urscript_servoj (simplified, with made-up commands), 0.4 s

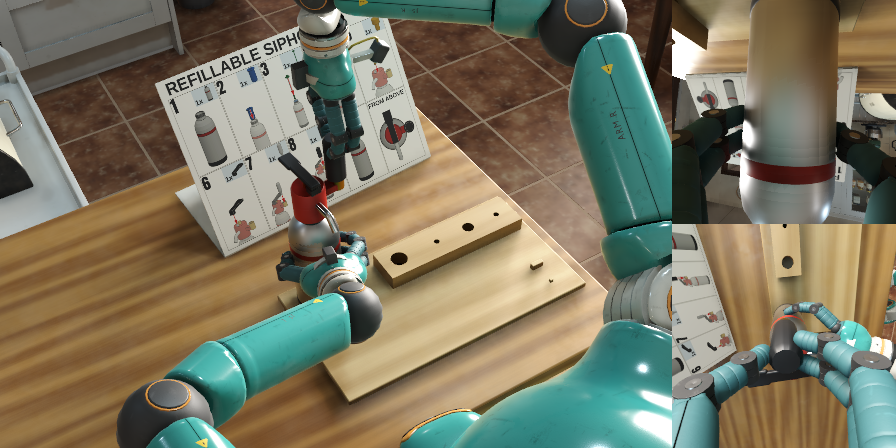R joints 133 65 -111 74 -56 91 52, 532 -276 1145, -1 0 -100, -92 38 1, 19, tips 0 -18 145, 12 16 146, -12 19 146. L joints 102 14 -92 88 18 -56 7, 537 -232 959, 74 -51 -44, 56 83 -1, 64, tips 0 45 145, 12 -36 147, -12 -36 147. Torso joints 468. Base. Camera -118 390 1916, 50 -50 -71, -75 -66 -6
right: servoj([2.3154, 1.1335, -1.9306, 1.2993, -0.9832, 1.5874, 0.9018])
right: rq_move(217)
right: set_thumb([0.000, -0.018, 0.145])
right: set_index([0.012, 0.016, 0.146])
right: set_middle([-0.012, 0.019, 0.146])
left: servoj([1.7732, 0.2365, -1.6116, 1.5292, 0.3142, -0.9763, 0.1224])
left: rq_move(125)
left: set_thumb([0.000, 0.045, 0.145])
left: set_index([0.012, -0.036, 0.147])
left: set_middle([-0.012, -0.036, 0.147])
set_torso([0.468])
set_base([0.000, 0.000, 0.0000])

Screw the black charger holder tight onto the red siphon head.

right: servoj([2.3748, 1.1190, -2.0370, 1.3054, -0.9226, 1.5453, 1.8273])
right: rq_move(248)
right: set_thumb([0.000, 0.001, 0.137])
right: set_index([0.012, 0.001, 0.140])
right: set_middle([-0.012, 0.003, 0.140])
left: servoj([1.7732, 0.2374, -1.6117, 1.5304, 0.3140, -0.9780, 0.1229])
left: rq_move(156)
left: set_thumb([0.000, 0.007, 0.135])
left: set_index([0.012, -0.005, 0.138])
left: set_middle([-0.012, -0.006, 0.139])
